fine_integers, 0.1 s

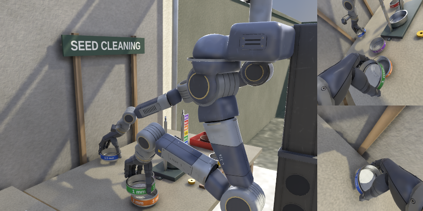R 725 -67 38, 0 0 -100, 99 16 0, 96, tips 15 -8 124, 22 105 124, 4 103 125, -13 99 122, -28 97 106. L 350 159 95, 0 0 -100, -86 51 0, 96, tips 14 10 123, 21 -103 125, 4 -100 126, -12 -97 122, -27 -96 107. Base. Camera -183 843 561, 55 -81 -21, -83 -56 0
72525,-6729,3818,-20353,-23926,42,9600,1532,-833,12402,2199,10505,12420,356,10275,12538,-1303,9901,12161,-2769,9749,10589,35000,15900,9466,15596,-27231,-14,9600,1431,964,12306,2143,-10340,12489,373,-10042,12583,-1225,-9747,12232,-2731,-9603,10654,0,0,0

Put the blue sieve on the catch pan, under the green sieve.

71425,-7321,7009,-20357,-23923,41,8248,1588,3727,12481,2051,7786,12869,438,8482,12532,-1266,9260,12234,-2769,9797,10541,34991,15904,9507,15602,-27240,-32,8181,1330,-2619,12504,2033,-8097,12867,397,-8210,12539,-1124,-9044,12314,-2759,-9720,10535,5,-22,3
